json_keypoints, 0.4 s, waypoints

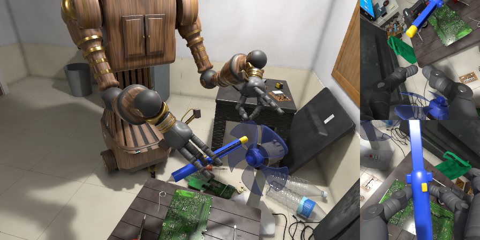R 684 -63 223, 45 52 -73, 89 -21 39, 18, tips 0 -18 144, 23 78 145, 0 18 146, -23 77 145. L 630 169 285, 54 -57 -62, -84 -27 -48, 6, tips 0 13 145, 23 -103 129, 0 -11 147, -23 -103 129. Camera 1121 -414 685, -73 45 -51, 51 86 3
{"right": {"points": [629.9, -125.3, 310.3, 666.5, -59.2, 215.1, 700.6, -67.4, 230.2], "thumb": [0.0, -18.2, 144.1], "index": [23.0, 77.9, 145.3], "middle": [0.0, 17.7, 145.9], "ring": [-23.0, 77.5, 145.3]}, "left": {"points": [565.1, 237.3, 359.5, 619.1, 165.8, 278.5, 640.5, 172.8, 290.7], "thumb": [0.0, 12.6, 145.0], "index": [23.0, -102.6, 129.1], "middle": [0.0, -10.8, 146.8], "ring": [-23.0, -102.6, 129.1]}}

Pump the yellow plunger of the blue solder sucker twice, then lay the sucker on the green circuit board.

{"right": {"points": [659.3, -103.2, 333.9, 688.4, -34.0, 239.5, 709.1, -32.5, 249.9], "thumb": [0.0, 10.5, 129.3], "middle": [0.0, -25.5, 118.9], "ring": [-23.0, 77.4, 145.3]}, "left": {"points": [565.9, 235.9, 358.9, 619.7, 164.4, 278.0, 641.3, 171.4, 290.3], "thumb": [0.0, 12.7, 144.1], "index": [23.0, -102.9, 128.8], "middle": [0.0, -11.2, 146.9], "ring": [-23.0, -102.9, 128.8]}}
